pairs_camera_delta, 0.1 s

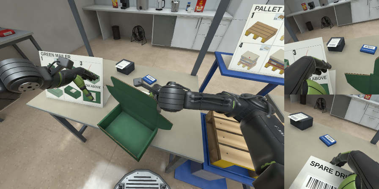R 33 28 506, -34 51 79, 32 -72 61, 84, tips 16 -3 124, 24 97 125, 6 97 125, -11 43 56, -22 42 51. L -214 -33 463, 38 51 77, 12 80 -59, 96, tips 15 12 123, 21 -106 124, 4 -106 125, -13 -107 122, -28 -104 102. Base. Head 1 47. Camera 551, 0 -68 -73

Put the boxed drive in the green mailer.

R: position x=-13 y=+23 z=+15 rotation rx=-0.1 ry=-0.3 rz=-0.7 grip=-15 thumb thumb_x=+1 thumb_y=+29 thumb_z=+0 index index_x=+0 index_y=-13 index_z=+1 middle middle_x=+0 middle_y=-15 middle_z=-1 ring ring_x=+0 ring_y=-1 ring_z=+0 little little_x=+0 little_y=+0 little_z=+0 | L: position x=+0 y=+0 z=+0 rotation rx=+0.0 ry=+0.0 rz=+0.0 thumb thumb_x=+0 thumb_y=+0 thumb_z=+0 index index_x=+0 index_y=+0 index_z=+0 middle middle_x=+0 middle_y=+0 middle_z=+0 | base forward=+0 left=+0 turn_left=+0.0
